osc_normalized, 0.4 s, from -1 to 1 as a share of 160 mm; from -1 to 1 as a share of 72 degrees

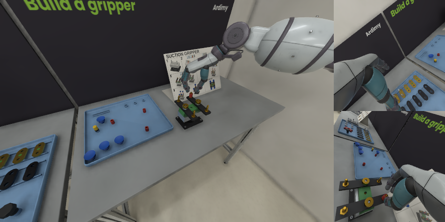R 682 -273 158, 2 3 -100, 48 88 4, 22, tips 21 37 153, 34 79 155, 10 79 155. L 505 547 357, 0 0 -100, -100 0 0, 119, tips 21 14 152, 30 -130 154, 6 -130 154. Base. Head -15 42. Camera 237 -22 446, 72 -19 -67, -26 -97 0

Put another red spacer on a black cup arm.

[0.071, 0.291, 0.044, 0.001, -0.003, 0.013, 0.63, 0.000, 0.000, 0.000, 0.000, 0.000, 0.000, 0.000, 0.000, 0.000, 0.000, 0.000, 0.000, 0.000, 0.000, 0.000, -1.00, 0.000, 0.000, 0.000, 0.000, 0.000, 0.000, 0.000, 0.000, 0.000, 0.000, 0.000, 0.000, 0.000, 0.000]
